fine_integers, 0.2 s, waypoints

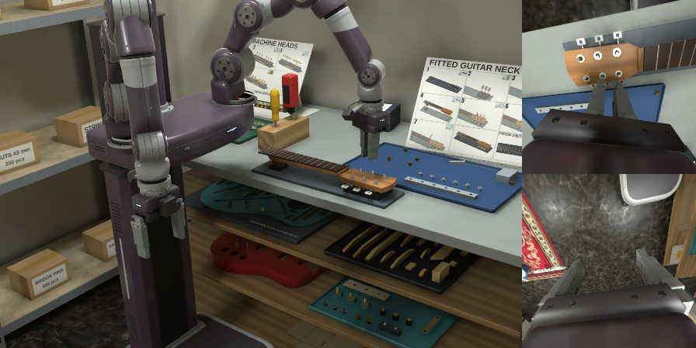R 300 -338 86, 0 0 -100, 0 100 0, 94. L 437 305 110, 0 -1 -100, -94 35 -1, 18. Base. Camera 1298 -1159 767, -60 70 -39, 77 63 -5
30007,-33842,8629,0,-31406,-36,9400,43709,30545,11029,17903,-25759,170,1839,0,0,0

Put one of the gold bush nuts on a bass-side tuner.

30088,-33758,8639,1,-31389,-11,9400,46268,35863,10827,19247,-24814,39,1839,-12,3,1
